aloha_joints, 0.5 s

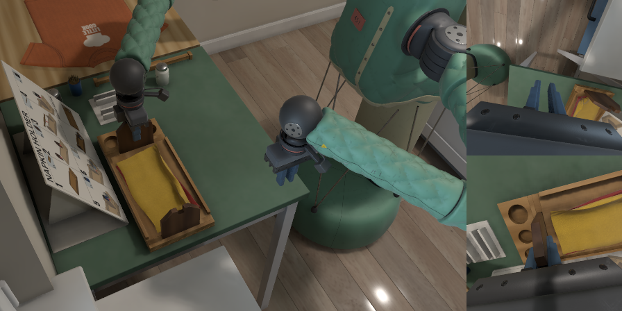R joints 89 22 -87 79 88 -92 57, 898 -7 78, 0 0 -100, -1 100 0, 12. L joints 90 66 -76 119 96 -101 -36, 655 357 183, 1 -1 -100, 100 1 1, 16. Torso joints 534. Base. Camera 1145 902 1129, -34 -54 -77, -88 46 6
[1.566, 1.158, -1.328, 2.076, 1.675, -1.768, -0.633, 0.14, 1.550, 0.382, -1.514, 1.384, 1.533, -1.605, 0.993, 0.11, 0.534, 0.000, 0.000, 0.000]

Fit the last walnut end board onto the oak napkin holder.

[1.566, 1.157, -1.328, 2.075, 1.676, -1.769, -0.634, 0.14, 1.535, 0.382, -1.520, 1.385, 1.522, -1.591, 0.993, 0.00, 0.533, 0.000, 0.000, 0.000]
